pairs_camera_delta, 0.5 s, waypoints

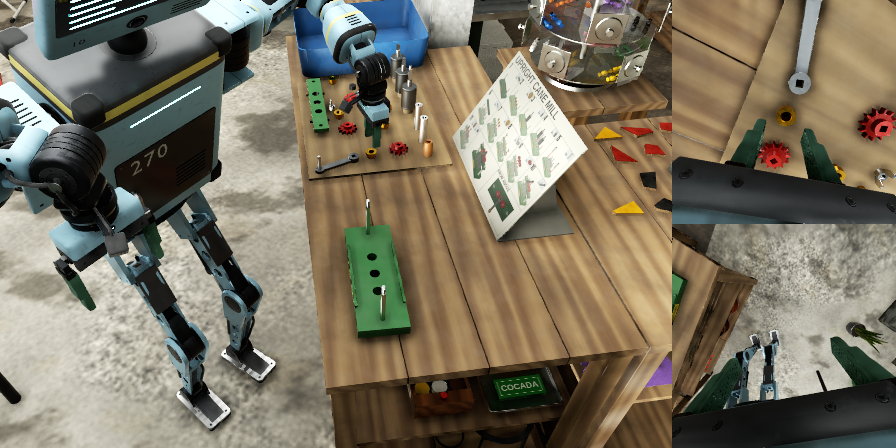R -310 73 822, 4 70 71, -63 57 -53, 110. L 100 -237 1552, 5 71 70, -34 -65 68, 44. Base. Camera 1012, -4 -71 -71

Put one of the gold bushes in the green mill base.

R: position x=+0 y=+0 z=+0 | L: position x=-2 y=+31 z=+32 rotation rx=+0.0 ry=-0.4 rz=-0.4 | base forward=+0 left=+0 turn_left=+0.0
